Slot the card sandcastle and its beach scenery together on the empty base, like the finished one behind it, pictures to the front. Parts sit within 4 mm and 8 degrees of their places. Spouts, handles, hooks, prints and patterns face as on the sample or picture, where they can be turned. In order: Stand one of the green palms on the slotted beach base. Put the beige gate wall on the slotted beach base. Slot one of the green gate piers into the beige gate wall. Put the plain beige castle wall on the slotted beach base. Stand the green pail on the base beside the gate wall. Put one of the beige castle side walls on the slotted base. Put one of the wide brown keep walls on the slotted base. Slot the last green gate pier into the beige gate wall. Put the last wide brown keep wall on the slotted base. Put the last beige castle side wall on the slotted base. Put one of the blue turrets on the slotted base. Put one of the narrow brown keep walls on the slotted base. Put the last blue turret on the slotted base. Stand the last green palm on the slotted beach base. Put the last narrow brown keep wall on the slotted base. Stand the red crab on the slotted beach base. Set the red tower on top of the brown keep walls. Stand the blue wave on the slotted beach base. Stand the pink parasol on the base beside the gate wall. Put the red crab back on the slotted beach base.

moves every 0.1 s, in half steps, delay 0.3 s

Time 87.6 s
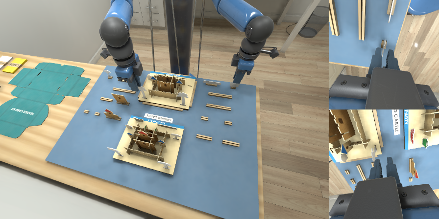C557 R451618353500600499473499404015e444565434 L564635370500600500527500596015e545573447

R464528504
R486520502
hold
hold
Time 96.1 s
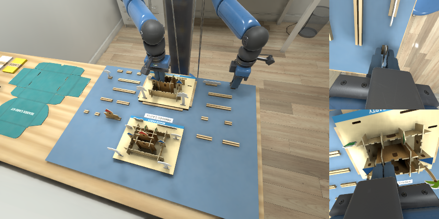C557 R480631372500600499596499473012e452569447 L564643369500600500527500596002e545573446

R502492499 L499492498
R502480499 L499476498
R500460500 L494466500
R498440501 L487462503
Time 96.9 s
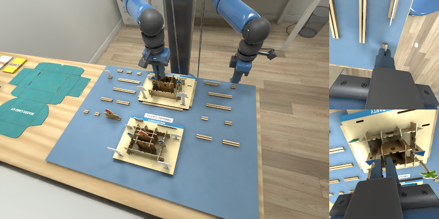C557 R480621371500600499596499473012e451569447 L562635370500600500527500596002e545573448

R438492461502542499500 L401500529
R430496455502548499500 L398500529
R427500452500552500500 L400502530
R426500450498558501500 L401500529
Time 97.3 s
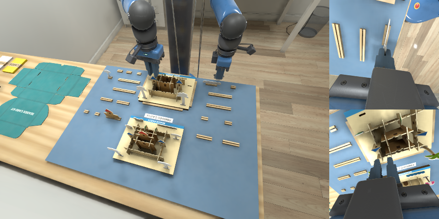C557 R471615366500600499588499452015e450568442 L540633376501600500527500596002e548572456

R426500453500562500500 L401500529
R426500453500564500500 L400500530
R424502451500566500500 L400500530
R426506453500564500500 L400502527
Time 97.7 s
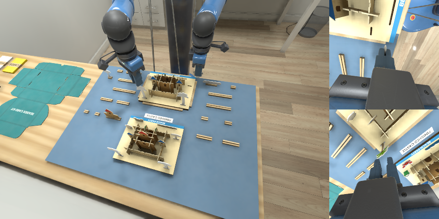C557 R457615356500600499564499423015e447566436 L521633382501600499527500596002e552571456

R427510452498560501500 L400502527
R427516452498556501500 L400502530
R434520459500550500500 L404504529
R446524467500544500500 L413510524
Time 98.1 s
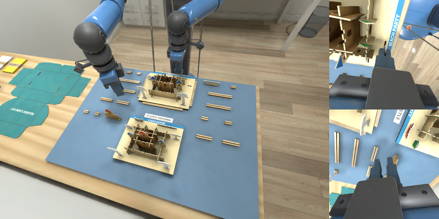C557 R438616344501600499513499401015e441560424 L496634389501600499527500596002e552573446

R464524476500534500500 L432514519
R481522487498524501500 L459516511
R493514495498514501500 L481512506
hold
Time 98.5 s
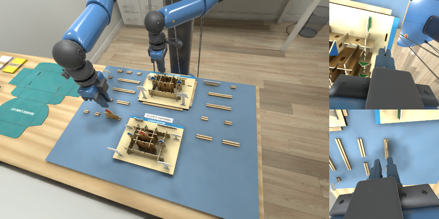C557 R426622336501600500479500402015e436554415 L477636394501600500527500596002e543573439

L500500500
R501500502
hold
hold
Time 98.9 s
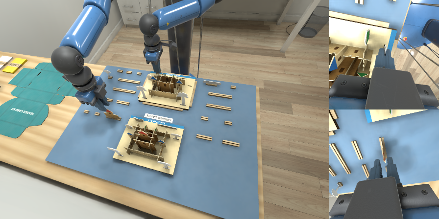C557 R425624335500600499473499404015e435553414 L475637395500600500527500596002e542573438

R500510500 L500504500
R500522500 L501508502
R500534500 L502510499
R500540500 L502512499
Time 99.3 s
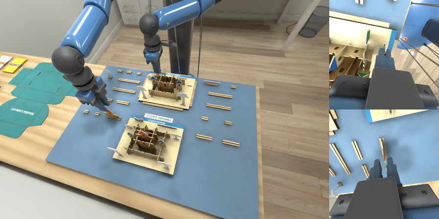C557 R425625335500600499473499404015e435553414 L475638395500600500527500596002e542573438

R500532500 L500518500
R500518500 L501524502
R499510498 L501526502
R497506497 L501526502
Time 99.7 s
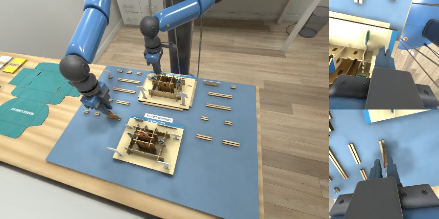C557 R425632335500600499474499404015e435551412 L475639395500600500527500596002e541572438

hold
hold
hold
hold
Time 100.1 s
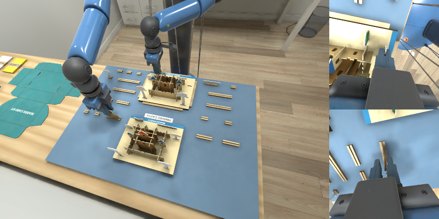C557 R425634336500600499474499404015e435551412 L475641395500600499527501596002e542573438

L501518502
L501520502
hold
hold
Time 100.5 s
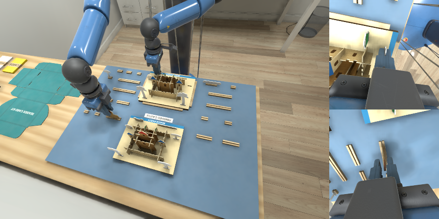C557 R425633336500600499474499404015e435551412 L475641395500600499527501596002e541573438

L503524500
L503528500
hold
hold
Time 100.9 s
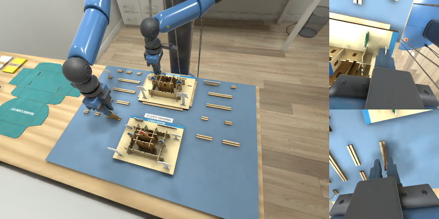C557 R425633336500600499474499404015e435551412 L475641395500600500527501596002e541572438

hold
L503530500
L504532502
hold
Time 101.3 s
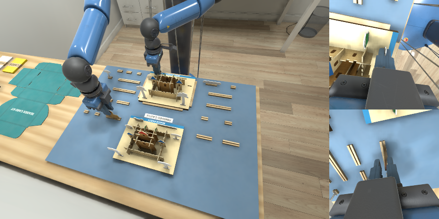C557 R425633336500600499474499404015e435551412 L475641395500600499527501596002e541572438

hold
hold
L504534502
L504538502
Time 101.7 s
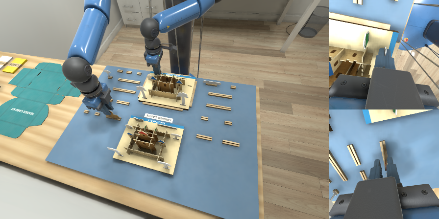C557 R425633336500600499474499404015e435551412 L475641395500600499527501596002e541572438

hold
L497502497
hold
L497502497500500500500
hold
L501502502
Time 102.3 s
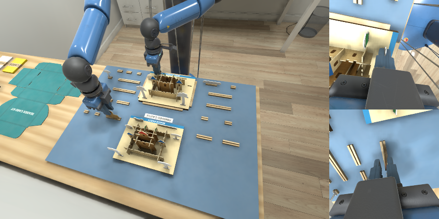C557 R425634336500600499473499404015e435551412 L474641395500600499527501596002e541573438

R501498502500500500485 L501502502500500500510
hold
hold
hold
